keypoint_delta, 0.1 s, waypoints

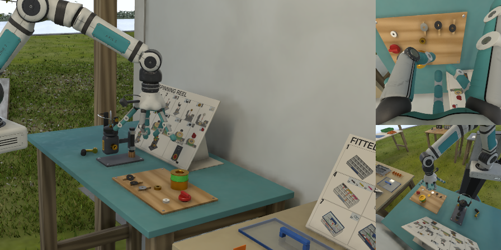R -112 474 1625, -1 100 1, 38 0 92, 31, tips 0 -23 145, 110 -36 132, 14 20 145, -14 19 146, -108 -35 134. Camera 655, 1 26 97, 100 -4 0

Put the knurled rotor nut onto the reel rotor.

R515522487504501494498501506t500499501i503499497m500500501r500500501l495498496
